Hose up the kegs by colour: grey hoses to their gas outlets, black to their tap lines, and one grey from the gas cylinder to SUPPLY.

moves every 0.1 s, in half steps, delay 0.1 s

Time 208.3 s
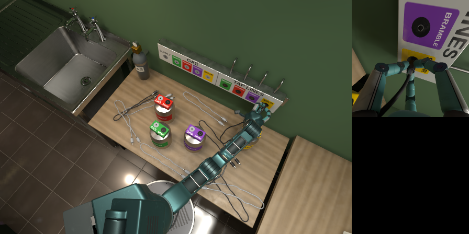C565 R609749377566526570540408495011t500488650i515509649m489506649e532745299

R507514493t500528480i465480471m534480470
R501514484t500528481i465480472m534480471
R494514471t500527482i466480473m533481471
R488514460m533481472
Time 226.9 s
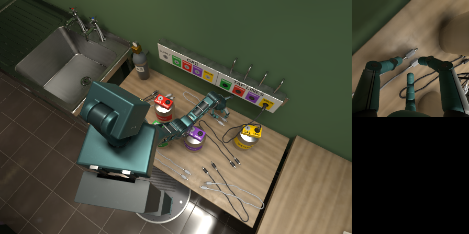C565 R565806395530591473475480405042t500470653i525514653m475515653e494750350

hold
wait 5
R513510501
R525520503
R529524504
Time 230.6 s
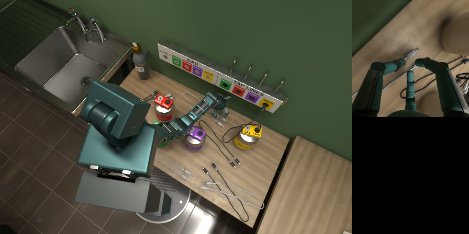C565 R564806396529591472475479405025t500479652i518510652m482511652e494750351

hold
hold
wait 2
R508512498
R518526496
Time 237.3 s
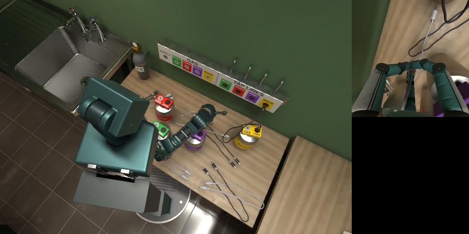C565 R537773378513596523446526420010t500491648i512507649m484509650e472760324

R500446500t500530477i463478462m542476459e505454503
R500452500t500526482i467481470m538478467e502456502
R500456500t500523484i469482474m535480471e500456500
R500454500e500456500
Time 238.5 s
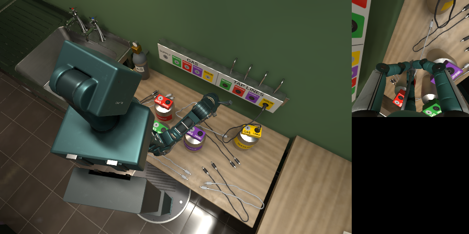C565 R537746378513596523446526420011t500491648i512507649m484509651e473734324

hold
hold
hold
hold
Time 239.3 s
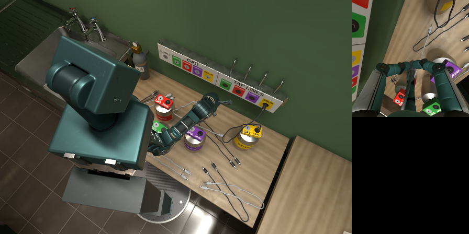C565 R537746378513596523446526420011t500491648i512507649m484509651e472732324

R462500465492498512500
R442502445488496521500
R431504434487496525500t500526482i467481471m538478468
R432508436487496525500t500529478i464479465m541476461
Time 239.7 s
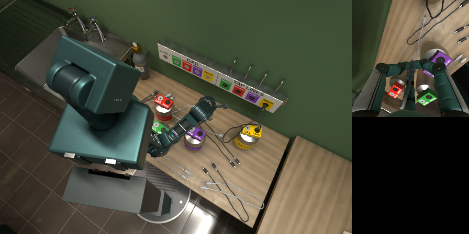C565 R528746369503598517445516418011t500491648i512507649m484509651e470733322

R442512447488496521500t500532473i461477458m544475454
R460516463491496514500t500534472i459477455m545474451
R475518479494498509500t500532474i461477459m544475455
R488516490t500528479i465480466m540477463
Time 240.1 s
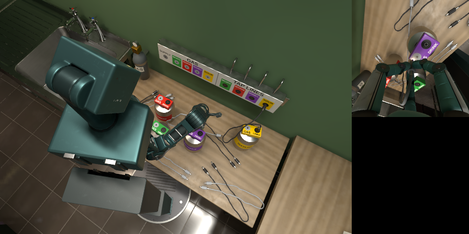C565 R517749359491599510446504416010t500491648i512507649m484509651e466733319

R495512495t500524484i469482474m536479471
R500506498500500502500
Rm536479470
hold
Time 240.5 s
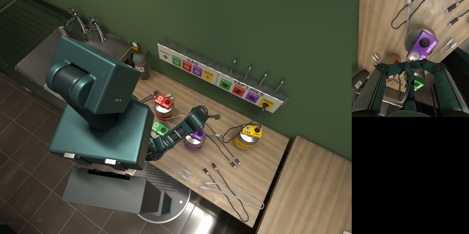C565 R516751358489599510446502416011t500491649i512507649m484509651e464734318

hold
hold
R497510496
R495520495500500502500
R494524493
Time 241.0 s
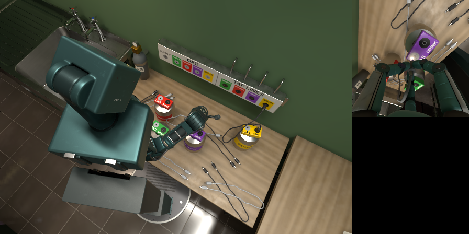C565 R516752358489599510446502416011t500491649i512507649m484509651e463734318

R496522493500500502500
R499520494
R500516498
R500512500
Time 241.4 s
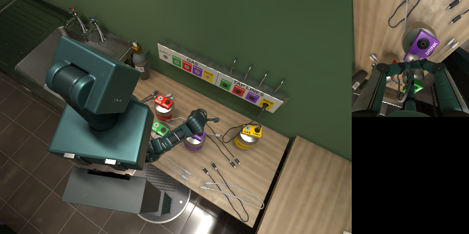C565 R515757357487599510446501416011t500491649i512507649m484509651e460734317

R500510500
R500510500
R500510500
R500512500
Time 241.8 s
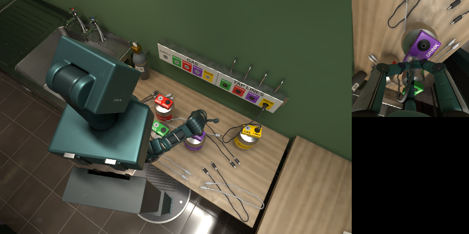C565 R515759357487599510446502416011t500491649i512507649m484509651e459734316

R502512500t500528479i465480467m540477463
Rt500531475i462478461m543475457
Rt500534471i460477455m545474451
hold
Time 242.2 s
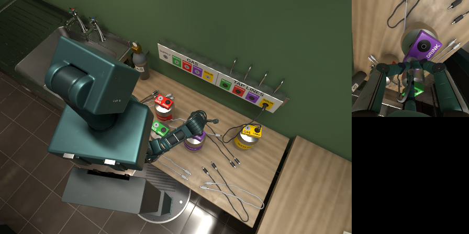C565 R515760357487599510446501416011t500491648i512507649m484509651e458734316

hold
Rt500533472
R502504500
R502510502
R502518502
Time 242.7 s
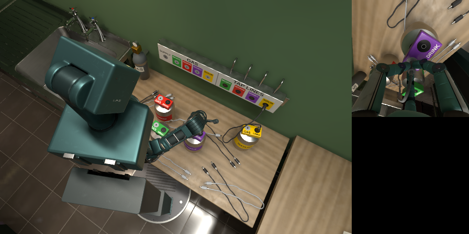C565 R515760357487599510446501416010t500491648i512507649m484509651e458734316

R500524502
R500532502
R501536504
R501534504
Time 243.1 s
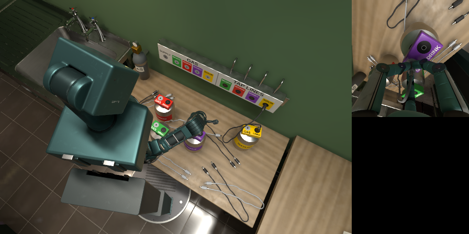C565 R515762357488599510446502416010t500492648i512507649m484509650e457734316

R503536504498498502500
R503538504
hold
hold
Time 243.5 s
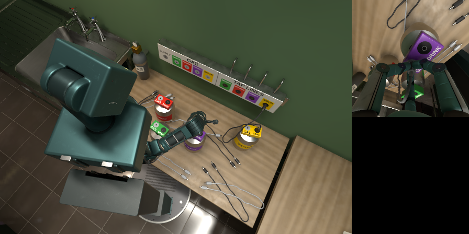C565 R515762357488599510447502415010t500492647i512507648m484509650e458734316

hold
R500526502
R500514500
R500506500
R500500500
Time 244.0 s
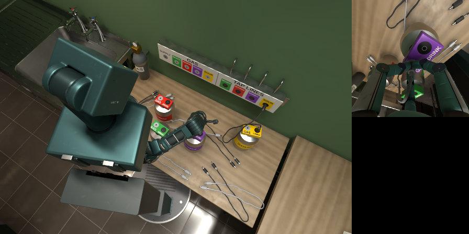C565 R515762357487599509447501415010t500492647i512507649m484509650e458734316

R500494500
R500490500
Rt500529477i462478461m543475458
Rt500532473i460477455m545474451
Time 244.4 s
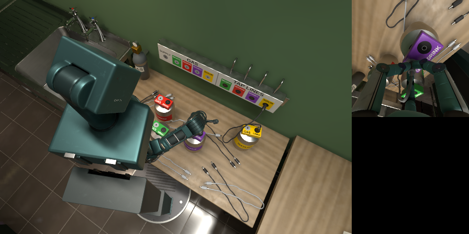C565 R515762357487599509447500415010t500492648i512507649m484509651e458734316

hold
hold
R500496500t500518488i475486481m528484480
R500500500t500499500i499500500m501500500
Ri501500500m499500500
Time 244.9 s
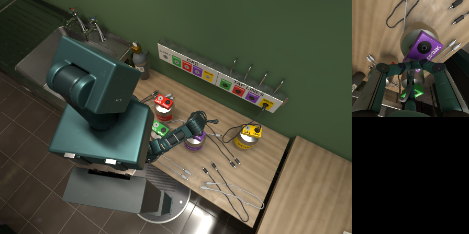C565 R515762357487599510447501415011t500492648i512507649m483510651e458734316

Rt500499500i501501500
Rt500499500i501501500m500500499
R500498500t500498500i502501500m499500500
R502488498t500488502i508505501m495503500
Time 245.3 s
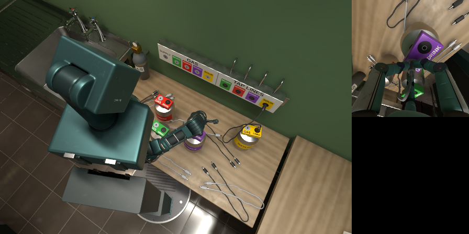C565 R515762357487599510447501415017t500489648i514508650m481511652e458734316

R502474498t500487503i509505502m493504501
R502466498t500489503m495503501
R502462498t500494502m499500501
R504450497i501501501m501499500
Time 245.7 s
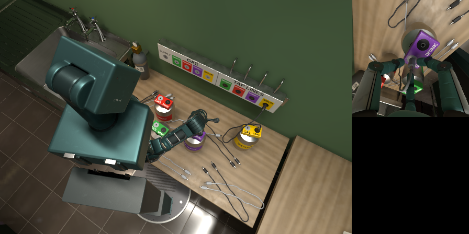C565 R515756356487599510447501415036t500476652i522513651m475514653e460734317

R504442497
R502442500t500499500
R502452500
R500472500t500499500
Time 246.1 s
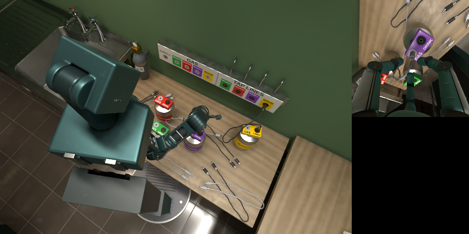C565 R516745356487599510447501415037t500473652i523513652m476514653e467733319

R500490500
hold
hold
hold
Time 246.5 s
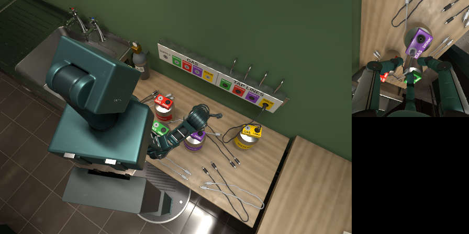C565 R516743356487599510447501415038t500473652i523513652m476514652e470733320

hold
hold
hold
hold
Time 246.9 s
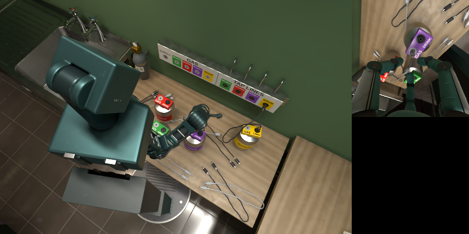C565 R516743356487599510447501415038t500473652i523513652m476514652e470733320

hold
R520504510502498500500t500498500i502501500m499501500
R545514519502492498500
R568534525501482496500
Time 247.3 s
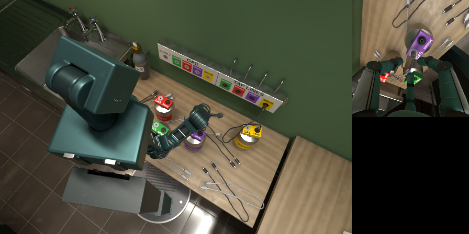C565 R519743357487599510448502415039t500472652i524514652m476514652e471733320

R583554528501476496500
R587576525501472494500
R584590520500470492500
R574594513500470490500
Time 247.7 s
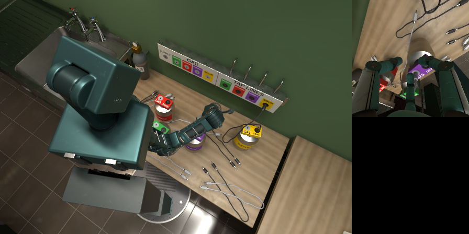C565 R535756363488599508464503407041t500471652i525514652m475514653e479730323

R568586513500472490500
R553568510498478492500
R536546507499486494500
R519524504
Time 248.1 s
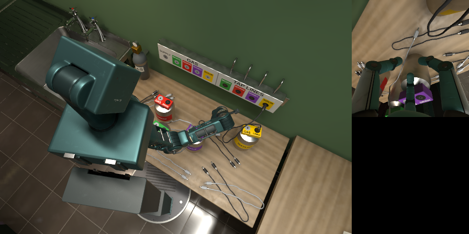C565 R548773365492600505482503402041t500471652i525514652m475514653e488727325

R506508501501498496500
hold
hold
R500500500
